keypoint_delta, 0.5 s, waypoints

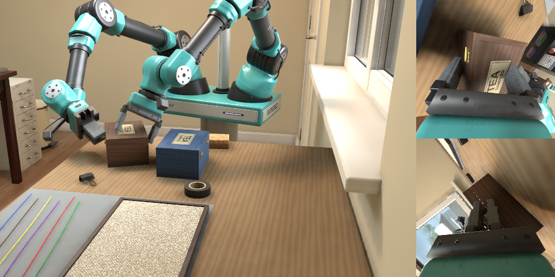R -302 394 1166, 70 45 -56, -14 85 52, 12. L -199 384 1174, -37 86 -36, -86 -46 -22, 86. Camera 459, 0 32 95, 100 -1 0

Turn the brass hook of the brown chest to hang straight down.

R505494491493515502492512506 L498508500508506501502497500
